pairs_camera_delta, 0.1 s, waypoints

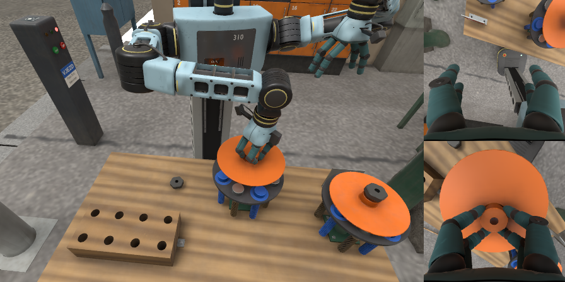R 116 40 626, -7 68 73, 75 -44 48, 26, tips 20 -21 130, 19 21 130, -19 10 127, -19 -11 127. L 355 -207 629, -2 72 69, -98 12 -16, 112, tips 19 66 131, 19 -66 131, -19 -66 131, -19 66 131. Base. Camera 1441, 2 -72 -69

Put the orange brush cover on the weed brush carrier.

R: position x=+0 y=+7 z=+7 rotation rx=-0.7 ry=+0.0 rz=-0.1 grip=-16 thumb thumb_x=-1 thumb_y=+19 thumb_z=-8 index index_x=+0 index_y=-29 index_z=-13 middle middle_x=+0 middle_y=-17 middle_z=-9 ring ring_x=+0 ring_y=+17 ring_z=-9 | L: position x=-1 y=-1 z=+0 rotation rx=-0.1 ry=+0.0 rz=-0.1 | base forward=+1 left=+0 turn_left=+0.0
